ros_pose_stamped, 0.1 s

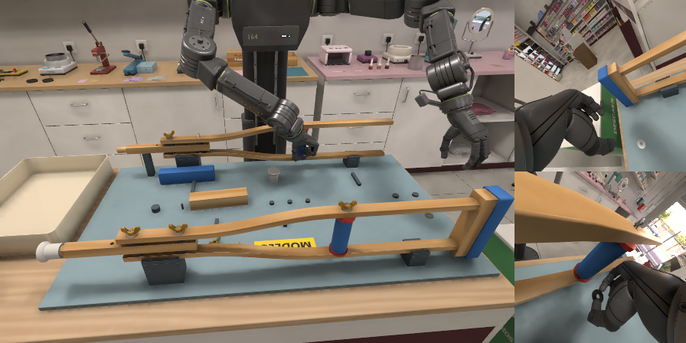R 435 75 73, 1 0 -100, -50 86 0, 8, tips 15 24 91, 15 52 91, 6 37 54, -8 34 49, -18 35 44. L 662 388 194, 0 -1 -100, -90 -43 0, 40, tips 13 -13 104, 17 -66 106, 3 -66 106, -11 -67 102, -23 -68 92. Base. Camera 1207 -118 551, -83 5 -55, 7 100 -1
right_pose: {position: {x: 0.4350, y: 0.0748, z: 0.0734}, orientation: {x: -0.260, y: 0.966, z: -0.001, w: 0.004}}
right_gripper: {position: 0.0083}
right_thumb: {thumb_x: 0.0145, thumb_y: 0.0239, thumb_z: 0.0908}
right_index: {index_x: 0.0148, index_y: 0.0524, index_z: 0.0914}
right_middle: {middle_x: 0.0055, middle_y: 0.0372, middle_z: 0.0540}
right_ring: {ring_x: -0.0081, ring_y: 0.0344, ring_z: 0.0487}
right_little: {little_x: -0.0181, little_y: 0.0347, little_z: 0.0436}
left_pose: {position: {x: 0.6618, y: 0.3882, z: 0.1936}, orientation: {x: 0.845, y: -0.534, z: 0.001, w: 0.003}}
left_gripper: {position: 0.0404}
left_thumb: {thumb_x: 0.0125, thumb_y: -0.0126, thumb_z: 0.1041}
left_index: {index_x: 0.0174, index_y: -0.0656, index_z: 0.1056}
left_middle: {middle_x: 0.0028, middle_y: -0.0656, middle_z: 0.1056}
left_ring: {ring_x: -0.0106, ring_y: -0.0665, ring_z: 0.1024}
left_little: {little_x: -0.0233, little_y: -0.0677, little_z: 0.0918}
base: {forward: 0.0000, left: 0.0000, turn_left: 0.000}

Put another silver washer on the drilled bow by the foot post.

right_pose: {position: {x: 0.4346, y: 0.0746, z: 0.1412}, orientation: {x: -0.261, y: 0.965, z: 0.000, w: 0.001}}
right_gripper: {position: 0.0000}
right_thumb: {thumb_x: 0.0148, thumb_y: 0.0289, thumb_z: 0.0887}
right_index: {index_x: 0.0153, index_y: 0.0476, index_z: 0.0893}
right_middle: {middle_x: 0.0055, middle_y: 0.0372, middle_z: 0.0546}
right_ring: {ring_x: -0.0082, ring_y: 0.0341, ring_z: 0.0490}
right_little: {little_x: -0.0179, little_y: 0.0348, little_z: 0.0434}
left_pose: {position: {x: 0.6616, y: 0.3883, z: 0.1936}, orientation: {x: 0.845, y: -0.534, z: 0.001, w: 0.003}}
left_gripper: {position: 0.0408}
left_thumb: {thumb_x: 0.0126, thumb_y: -0.0125, thumb_z: 0.1041}
left_index: {index_x: 0.0175, index_y: -0.0658, index_z: 0.1055}
left_middle: {middle_x: 0.0029, middle_y: -0.0655, middle_z: 0.1055}
left_ring: {ring_x: -0.0111, ring_y: -0.0664, ring_z: 0.1017}
left_little: {little_x: -0.0234, little_y: -0.0678, little_z: 0.0918}
